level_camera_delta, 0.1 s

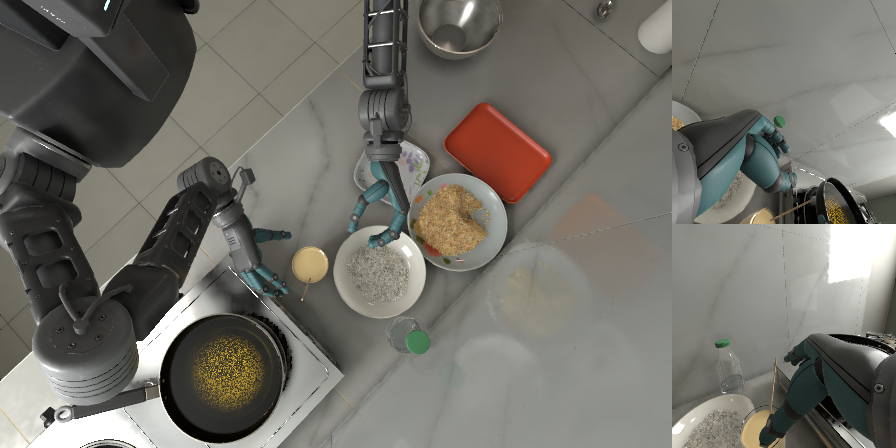R -108 839 68, 65 73 -21, -2 -26 -97, 96, tips 15 -13 123, 21 103 125, 4 107 125, -12 107 121. L 49 746 112, -60 30 -75, -80 -21 56, 31, tips 15 -24 124, 21 -70 125, 4 -70 125, -12 -70 122. Base. Camera 1062, 0 99 17, 100 0 0

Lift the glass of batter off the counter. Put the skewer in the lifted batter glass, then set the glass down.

R500487500t500500500i500502500m500500499r500501500 L500487500500500500499t500500500i500500500m500500500r500500500 B500500500
